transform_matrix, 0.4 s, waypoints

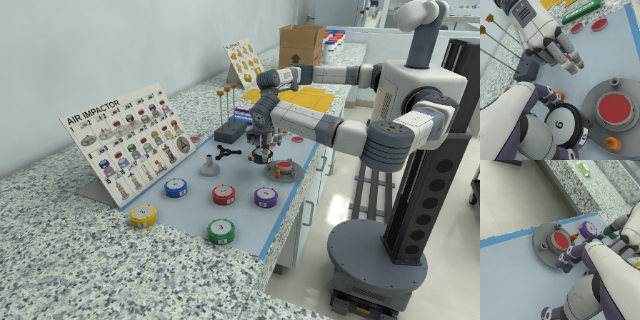R 529 54 78, 0 0 -100, -16 99 0, 63, tips 15 8 124, 24 86 125, 6 86 125, -10 40 66, -22 39 59. L 576 198 84, 0 1 -100, -17 98 1, 66, tips 15 -7 124, 24 -87 125, 6 -88 125, -10 -41 58, -21 -40 52. Base. Camera 589 1097 567, 6 -87 -49, -100 -7 0
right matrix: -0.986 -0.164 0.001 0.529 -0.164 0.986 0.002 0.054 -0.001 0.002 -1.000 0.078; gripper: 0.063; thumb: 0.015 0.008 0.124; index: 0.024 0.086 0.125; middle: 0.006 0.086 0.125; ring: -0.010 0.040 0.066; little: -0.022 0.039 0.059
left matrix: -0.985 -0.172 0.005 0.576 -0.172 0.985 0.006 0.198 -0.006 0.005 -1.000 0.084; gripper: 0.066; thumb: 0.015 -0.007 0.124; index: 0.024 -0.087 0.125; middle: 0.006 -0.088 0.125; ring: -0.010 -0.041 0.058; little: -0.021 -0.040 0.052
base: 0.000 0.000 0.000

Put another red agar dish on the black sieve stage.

right matrix: -0.994 -0.110 0.003 0.547 -0.110 0.994 0.003 -0.015 -0.004 0.002 -1.000 0.056; thumb: 0.016 0.008 0.124; middle: 0.006 0.087 0.125
left matrix: -0.984 -0.176 -0.001 0.506 -0.176 0.984 0.002 0.184 0.001 0.002 -1.000 0.085; gripper: 0.052; thumb: 0.015 -0.026 0.123; index: 0.023 -0.077 0.125; middle: 0.006 -0.078 0.124; ring: -0.010 -0.042 0.057
